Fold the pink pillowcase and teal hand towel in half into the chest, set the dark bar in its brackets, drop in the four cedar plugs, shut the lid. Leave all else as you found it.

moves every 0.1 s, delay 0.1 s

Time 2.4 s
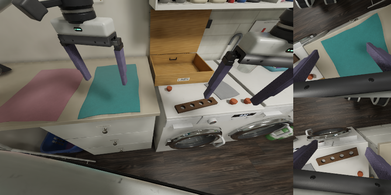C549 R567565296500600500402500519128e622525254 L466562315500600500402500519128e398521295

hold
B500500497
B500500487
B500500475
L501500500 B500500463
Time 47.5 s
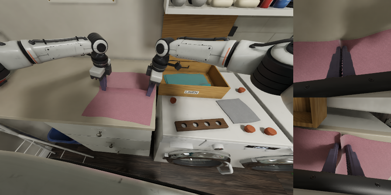C549 R504609344477597503487500401020e570532288 L438609353477597504514500599003e399536299

R501504500500500500490
R500504501500500500490
R500504501500500500494
R501504501500500500495
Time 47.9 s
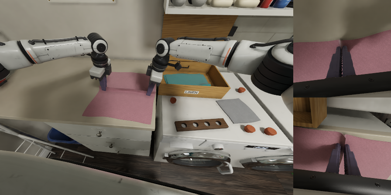C549 R504609344477597503487500401004e570532288 L438609353478597504514499599003e399536299

hold
hold
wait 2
R501499500 L500499500
R501494500 L500493500
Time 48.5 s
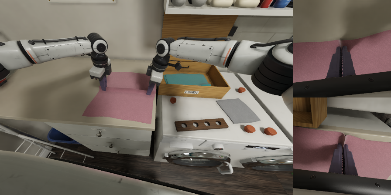C549 R504609344477597503487500401003e570532288 L438609353478597503514500599003e399536299

R500486500 L501486500
R500479500501501499500 L500480499501500499500
R500473500503501499500e500481498 L500473500503501498500
R499467500505500498500e502475495 L499467501504501496500
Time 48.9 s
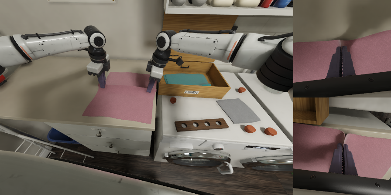C549 R505602344478597505486501401003e571529287 L438602353479598504514498599003e399534298

R500460500508500497500e504471493 L499461501507501494500
R500456500510501496500e504468490 L500457500510501492500
R499454499512501495500e503465487 L500454499512502490500
R500453500513501495500e501465486 L500453500512502489500
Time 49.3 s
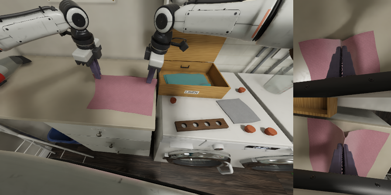C549 R504584344483597518486515402003e572516284 L438584353489598517515484598003e392529292

R501452500513501495500e500467484 L500453500512502489500
R503454501513501495500e501470483 L503455500512502490500
R510461501512500495500e506474483 L510460501512502491500
R519468502511500496500 L519468502510502491500
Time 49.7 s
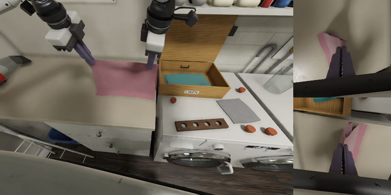C549 R505563344491592538487536408003e573501277 L439564353505593536514463592003e383526283

R531478504510501497500 L531478503509503493500
R541487505508501497500 L540486504508503494500
R547492505507501497500e534495482 L546491504507503494500
R548493505508501497500e535496480 L548493504507503495500e513493513
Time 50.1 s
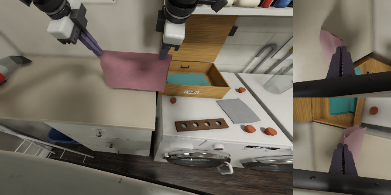C549 R523554346496585552488551415003e587494267 L456554355518586549513449585003e385524284

R548493504508501497500e535500480 L548493503508503495500e515492513
R548493504507500497500e534503479 L548493503508503494500e516494514
R549494505507501497500e533505478 L548493503507504494500
R549493505507501497500e532507477 L548493504507504495500
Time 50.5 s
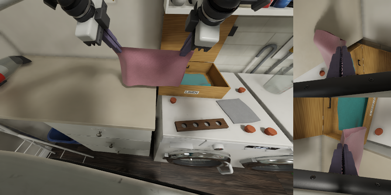C549 R542552347499579561490560421003e599495260 L475552356526579556512440579003e390521289

R549493504507501497500e531509477 L548493503508503495500
R549493505508501497500e530511476 L548493503508503494500
R548493505508501497500e528512475 L548492503507503494500
R548493505508501497500e526514475 L548492504507503495500
